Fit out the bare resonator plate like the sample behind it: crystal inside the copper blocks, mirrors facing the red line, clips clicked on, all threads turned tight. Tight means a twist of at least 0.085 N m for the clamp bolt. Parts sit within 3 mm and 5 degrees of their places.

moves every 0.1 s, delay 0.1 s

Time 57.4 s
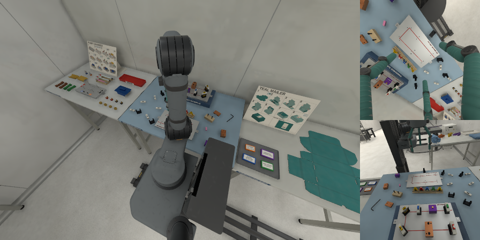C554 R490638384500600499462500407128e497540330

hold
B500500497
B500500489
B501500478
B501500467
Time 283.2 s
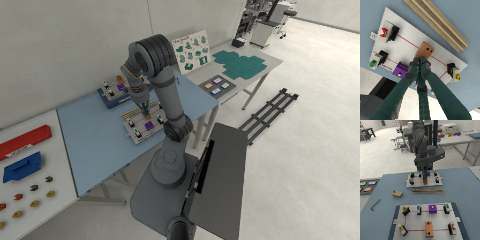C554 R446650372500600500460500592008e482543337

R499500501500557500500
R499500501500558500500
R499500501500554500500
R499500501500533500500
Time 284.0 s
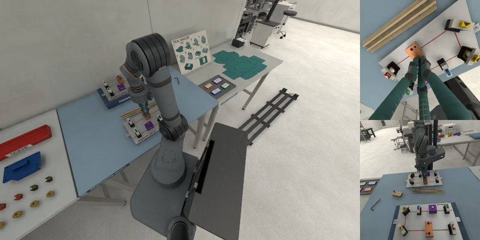C554 R446650372500600500570500572008e480542336

R499500501500451500509
R500499501500443500500
R500499500500442500500
R500499499500442500500
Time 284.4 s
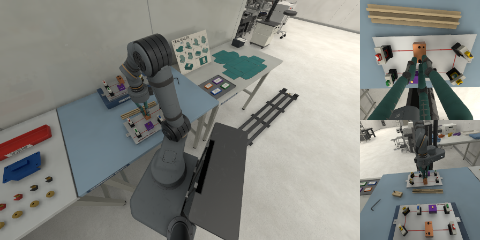C554 R446650372501600500507500600018e481543337

R500499500500442500500
R500500500500442500500
R500500500500443500500
R501500500500443501500
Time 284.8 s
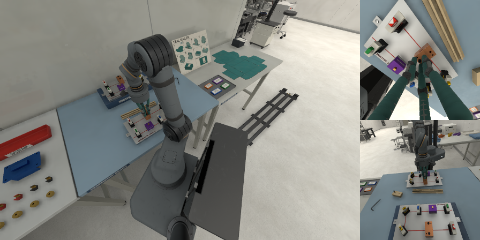C554 R446650372501600500427501568017e482543337

R500500500500443500500
R500500500501443500500
R500500500500443500500
R500500500500443500500
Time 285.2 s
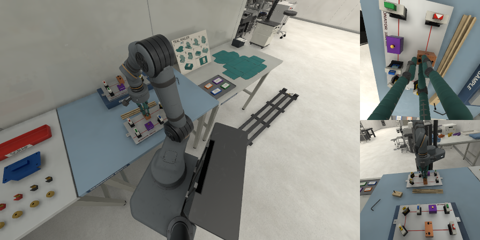C554 R446650372500600500401500488017e483543337

R500500500500442500500e504503501
R500500500500442500500
R501500500500443500500
R500500500500443500500
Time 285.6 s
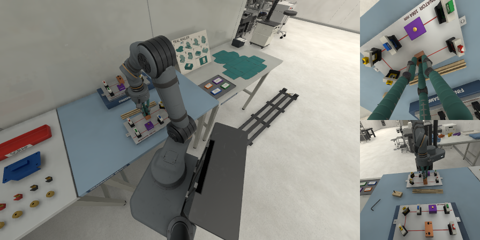C554 R446650372500600500438500421017e484544337

R499500500501443500500
R500500500501443500500
R501500500500443499500
R500500500500443499500
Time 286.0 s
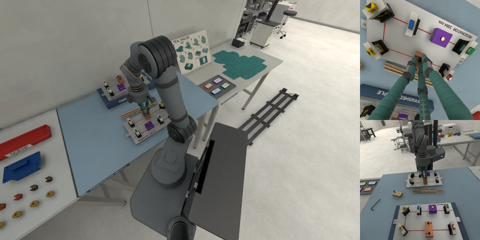C554 R446650372500600500532500405017e484544337

R499500500501443500500
R500500500501442500500
R500500500500442499500
R500501500500443499500
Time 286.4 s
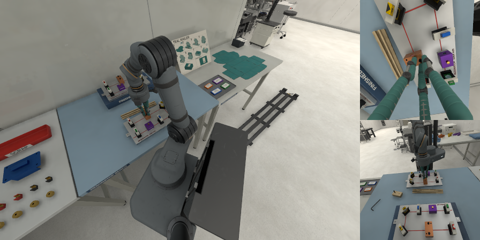C554 R446650372500600500593500464017e484544337

R500502500500447500500
R500501500500467500500
hold
hold
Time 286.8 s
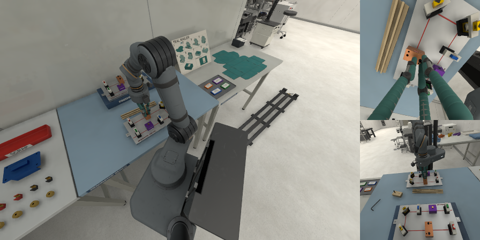C554 R446650372500600500597500526017e484544338

R500500500500500500500
hold
hold
R500500500500525500483
R500500500500549500500e503502500
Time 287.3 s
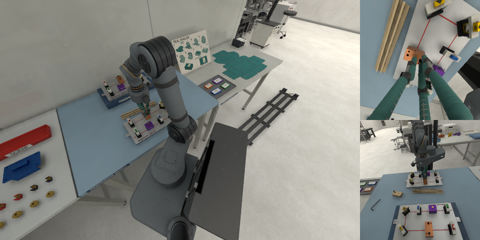C554 R446650372500600500598500520018e484544338

R500500500500557501500
R501500500500557501500
R499500500499557500500
R499500500499558500500
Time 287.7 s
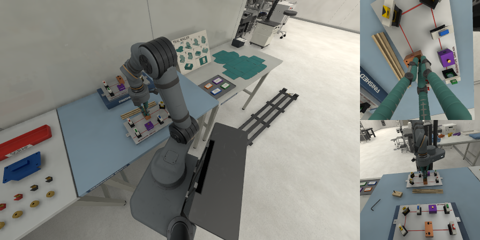C554 R446651372500600500579500439010e484545338

R499500500500558500500
R499500501500557500500
R499500501500557501500
R499500501500557501500
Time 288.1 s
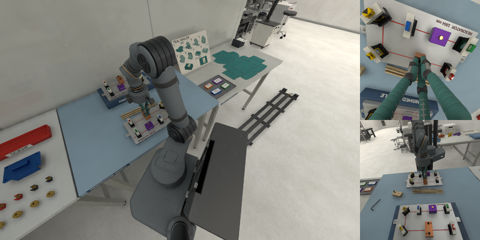C554 R446651372501600500503500400008e483544338

R499500501500558501500
R499500501500558501500e502501500
R499500501500557501500
R499500501500557501500
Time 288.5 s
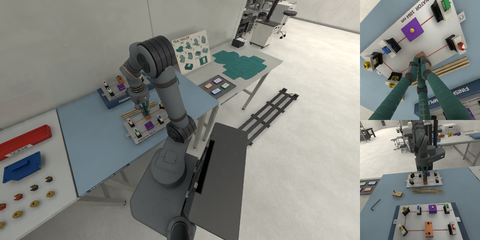C554 R446651372501600500424501435008e483544338

R499500501500557501500
R499500501500557500500
R499500501500557500500
R499500501500557501500
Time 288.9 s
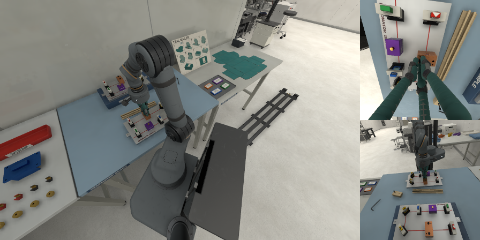C554 R446651372501600500401501517008e482544338

R499500501500557501500e502501500
R499500501500557500500
R499500501500557500500
R499501501500558501500
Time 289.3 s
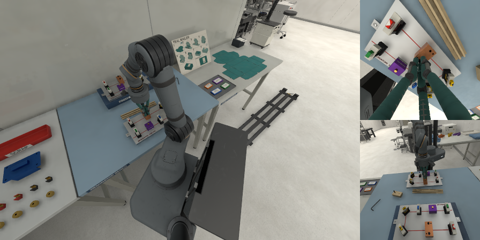C554 R446650372500600500450501587008e482543338

R499501501500558501500
R499501501500557500500
R499501501500557500500
R499501501500553500500
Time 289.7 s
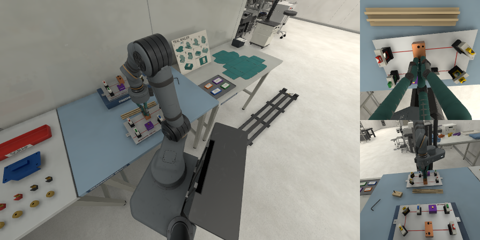C554 R446650372500600500535500593008e481543337

R499501501500533500500e500501502
R499501501500511500500
hold
hold
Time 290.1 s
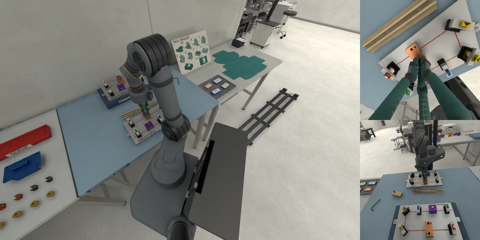C554 R446651372500600500570500572008e481543337

R499500501500475500510
R499500501500450500509
R500499501500442500500
R501498500500442500500
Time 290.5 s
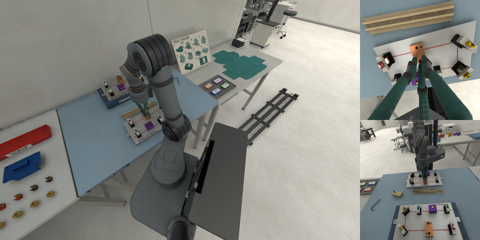C554 R446651372500600500528500596017e481543337

R500498499500443500500
R500499500500443500500
R500500500500443500500
R500500500500443500500
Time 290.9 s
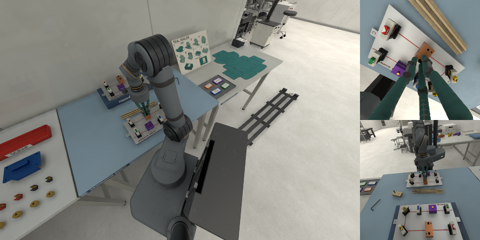C554 R446650372500600500444500583017e482543337

R500500500501442500500
R500500500500442500500
R500500500500443500500
R500500500500443500500
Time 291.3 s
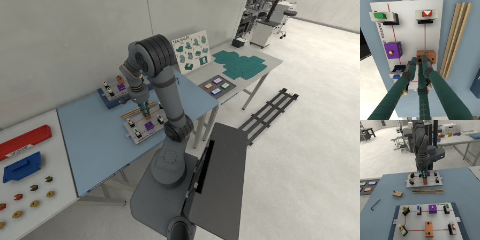C554 R446650372500600500400500509017e482543337

R500500500500443500500e504503501
R500500500500443500500
R501500500500443500500
R500500500500442500500
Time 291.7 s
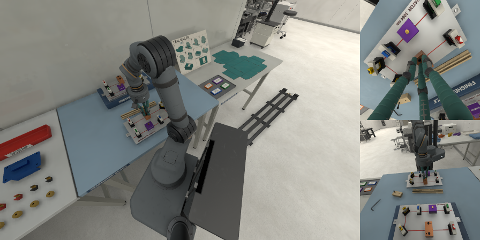C554 R445650372500600500430500429017e483544337

R500500500500442500500
R500500500500443500500
R500500500501443500500
R500500500501443500500
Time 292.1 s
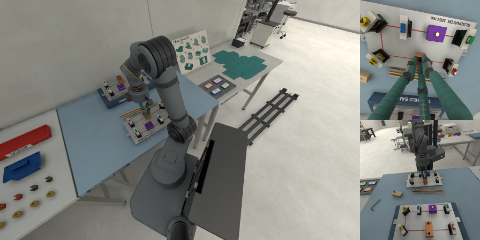C554 R446650372500600500510500401017e484544337

R500500500501443499500
R500500500500442499500
R500500500500442499500
R500500500501443500500
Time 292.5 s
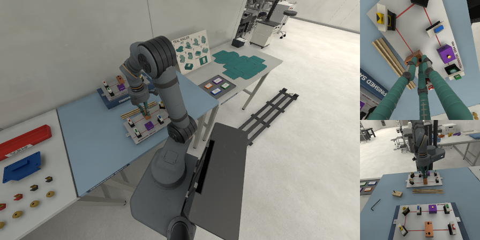C554 R446650372500600500584500445017e484544337

R500501500501443500500
R500502500500447500500
R500501500500467500500
R500500501500489500500
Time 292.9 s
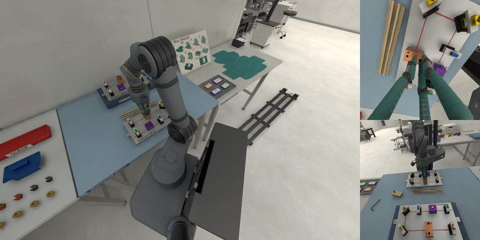C554 R446650372500600500598500522017e484544338

R500500500
hold
R500500500500504500483
R500500500500525500500e502502500
